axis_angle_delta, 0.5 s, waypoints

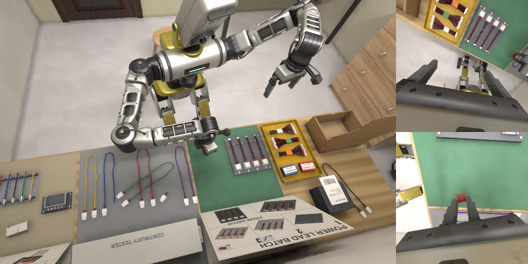R 394 -88 66, -1 0 -100, 100 4 -1, 21. L 368 226 305, 0 0 -100, 0 -100 0, 110. Base. Camera 685 -325 914, -39 26 -88, 43 90 8

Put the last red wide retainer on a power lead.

right position: 4.2 6.1 0.0; rotation: 0.00 -0.01 -1.00 48.6; gripper: 0.0
left position: 0.0 0.0 0.0
